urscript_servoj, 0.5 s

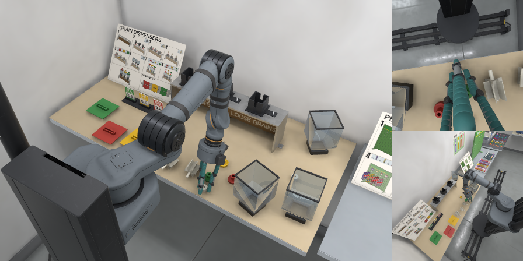R joints 22 -20 72 111 -11 21 145, 403 -78 23, -37 -1 -93, -50 85 18, 32. Torso joints 858. Base. Camera -351 -510 1164, 62 38 -69, 52 -86 -1
servoj([0.3902, -0.3439, 1.2508, 1.9437, -0.1925, 0.3724, 2.5353])
rq_move(191)
set_torso([0.858])
set_base([0.000, 0.000, 0.0000])

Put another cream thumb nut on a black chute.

rq_move(255)
